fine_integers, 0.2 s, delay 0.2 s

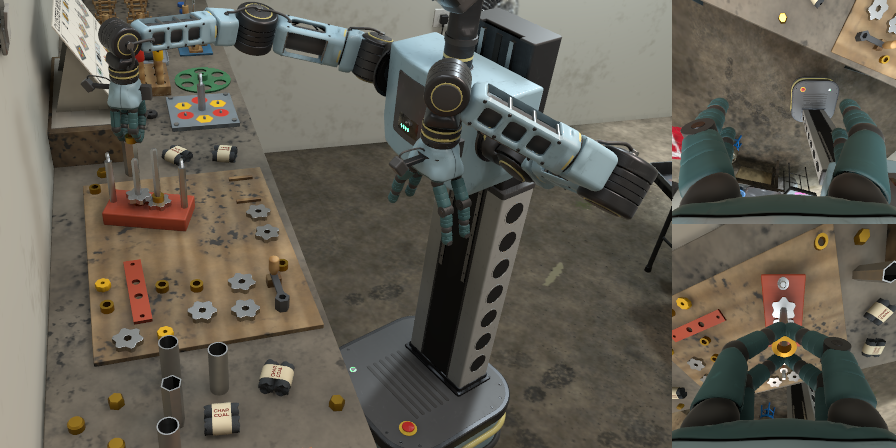R 599 -398 224, 0 0 -100, -62 -78 0, 0, tips 19 -4 130, 19 7 131, -19 6 130, -19 -5 130. L 377 294 364, 0 0 -100, 0 -100 0, 112, tips 19 66 131, 19 -66 131, -19 -66 131, -19 66 131. Base. Camera 1104 984 1051, -50 -64 -59, -81 58 6
59931,-39805,22423,29615,-10359,51,0,1922,-405,13015,1857,702,13053,-1857,623,12968,-1857,-521,12972,37654,29396,36365,-31406,-5,26,11170,1858,6610,13105,1857,-6606,13105,-1857,-6606,13105,-1857,6613,13102,0,0,0

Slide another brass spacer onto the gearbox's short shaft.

59845,-39644,20486,29599,-10356,109,0,1889,411,12617,1857,-526,12448,-1857,-407,12459,-1857,497,12465,37639,29404,36371,-31404,-5,28,11170,1858,6610,13104,1857,-6605,13105,-1857,-6606,13105,-1857,6614,13102,1,-1,0
